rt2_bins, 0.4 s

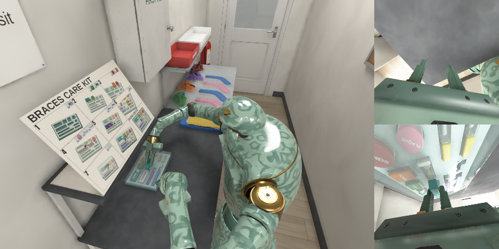R 551 -180 52, 20 62 -76, -95 32 0, 16. L 409 170 124, -2 -2 -100, -88 -47 2, 50. Base. Camera 400 583 887, -6 -80 -60, -100 7 0

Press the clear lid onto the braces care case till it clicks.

0 128 128 130 128 128 128 233 128 128 128 128 128 128 139 128 128 128
